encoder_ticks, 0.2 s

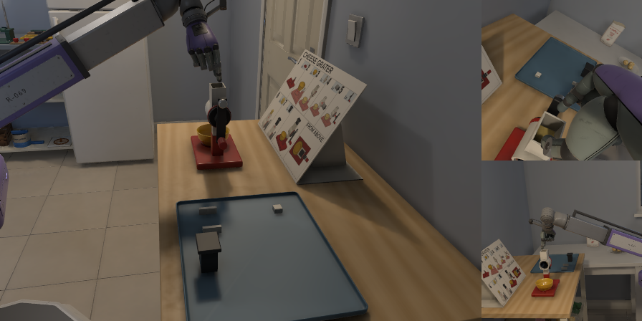R joints -5 116 201 -42 -109 97, 700 -72 253, 25 -6 -97, -24 -97 0, 17, tips 16 20 122, 15 71 123, 7 33 72, -8 29 66, -18 31 58. Torso joints 499. Base. Camera 324 -971 509, 40 79 -46, 90 -44 3
1994,3363,201,1566,803,3149,17,16,20,122,15,71,123,7,33,72,-8,29,66,-18,31,58,499,0,0,2048

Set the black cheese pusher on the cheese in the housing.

1994,3376,208,1562,793,3141,33,15,10,122,15,85,123,7,35,84,-8,29,70,-18,32,68,499,0,0,2048
